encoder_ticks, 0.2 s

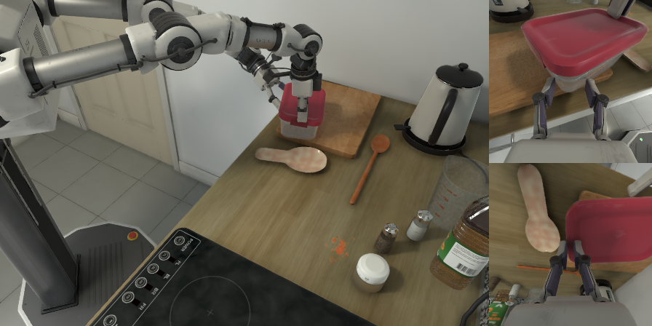R joints 102 -7 27 2 -68 35, 778 -169 1018, 11 2 -99, 48 87 7, 11. L joints 89 -7 34 81 -49 67, 799 -7 952, 37 -80 -47, -91 -42 0, 53. Torso joints 737. Camera 385 -929 1609, 21 70 -68, 96 -28 0
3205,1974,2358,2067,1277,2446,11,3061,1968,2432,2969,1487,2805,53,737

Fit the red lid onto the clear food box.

3183,1964,2310,2035,1238,2465,0,3060,1967,2432,2969,1485,2805,53,737
